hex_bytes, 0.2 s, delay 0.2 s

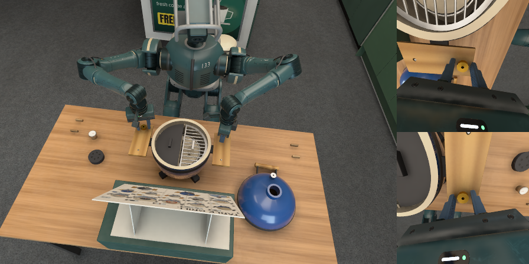R -192 915 632, 1 100 -1, -98 1 -20, 35. L 159 916 596, -1 100 -1, 25 1 97, 35. Base. Camera 1879, 5 83 56, 100 -5 0

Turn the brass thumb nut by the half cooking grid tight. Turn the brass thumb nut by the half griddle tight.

7FF8038058027FF7F2CF38008008008007FF7EED01800800800
